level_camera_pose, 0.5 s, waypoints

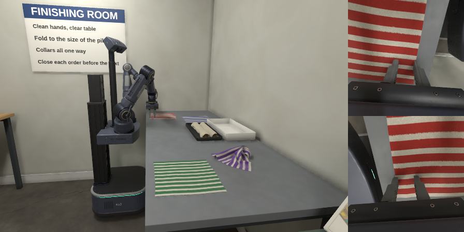R -193 387 1660, 0 100 0, 99 0 15, 32. L -215 387 1809, 0 100 0, -99 0 -15, 31. Base. Camera 401, 0 22 97, 100 -1 0
R452597665500600500599500515032 L446597702500600500401500485031 B500500500

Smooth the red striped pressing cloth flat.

R452597665500600500599500515017 L447597702500600500401500485018
